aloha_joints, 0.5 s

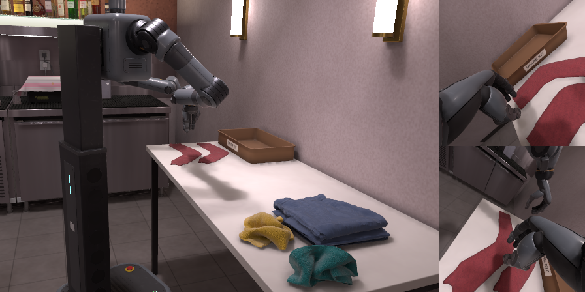R joints 33 40 -74 115 24 -50 31, 426 42 960, 0 1 -100, 56 83 1, 25, tips 17 26 124, 25 68 124, 6 68 125, -14 68 121. L joints 22 54 -45 100 39 -43 23, 588 224 959, 2 -1 -100, -91 42 -2, 26, tips 17 -26 124, 25 -68 125, 6 -68 125, -14 -68 121. Torso joints 840. Base. Camera -701 -1486 1367, 64 73 -25, 76 -65 4
[0.375, 0.935, -0.781, 1.746, 0.689, -0.748, 0.396, 0.27, 0.017, -0.026, 0.124, 0.025, -0.068, 0.125, 0.006, -0.068, 0.125, -0.014, -0.068, 0.121, 0.578, 0.707, -1.283, 2.009, 0.424, -0.866, 0.540, 0.26, 0.017, 0.026, 0.124, 0.025, 0.068, 0.124, 0.006, 0.068, 0.125, -0.014, 0.068, 0.121, 0.840, 0.000, 0.000, 0.000]

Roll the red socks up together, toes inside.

[0.465, 0.782, -0.775, 1.576, 0.568, -0.819, 0.532, 0.27, 0.017, -0.025, 0.124, 0.025, -0.067, 0.125, 0.006, -0.068, 0.124, -0.015, -0.068, 0.121, 0.453, 0.712, -1.166, 1.991, 0.239, -0.965, 0.778, 0.27, 0.017, 0.025, 0.124, 0.025, 0.068, 0.124, 0.006, 0.068, 0.125, -0.014, 0.069, 0.121, 0.840, 0.000, 0.000, 0.000]
